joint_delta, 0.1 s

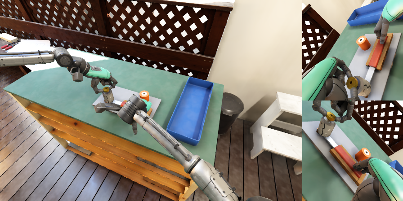R joints 69 4 -85 82 32 -64 54, 493 166 47, 1 1 -100, 87 49 1, 96, tips 15 -12 123, 21 106 124, 4 107 125, -13 107 122, -28 104 102. L joints 79 79 -88 99 88 -38 -7, 518 360 83, -1 0 -100, -90 43 1, 12, tips 17 -28 106, 17 -65 108, 7 -45 63, -10 -42 57, -22 -42 51. Torso joints 238. Base. Camera 235 -81 541, 56 38 -74, 56 -83 -1

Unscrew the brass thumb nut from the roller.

R500498500496505498497500t500500500m500497501 L494509496570242473889488t500496498i501507497m500500500r500499499l500500500 B500500500
